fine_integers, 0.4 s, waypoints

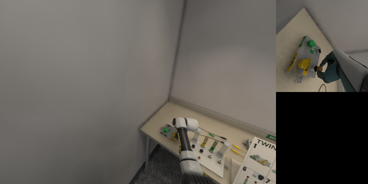R 681 -228 73, 29 -35 -89, 76 65 -1, 6, tips 15 32 124, 15 61 125, 7 45 63, -10 42 56, -22 42 51. Base. Camera 85 10 719, 86 12 -49, 14 -99 0
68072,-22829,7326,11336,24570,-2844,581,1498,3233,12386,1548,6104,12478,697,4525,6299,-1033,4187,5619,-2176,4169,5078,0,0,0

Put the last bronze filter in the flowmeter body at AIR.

68378,-22854,7079,11219,24556,-2753,0,1621,4805,11889,1754,4654,11942,694,4537,6308,-1056,4211,5617,-2132,4171,5061,5,-10,-1
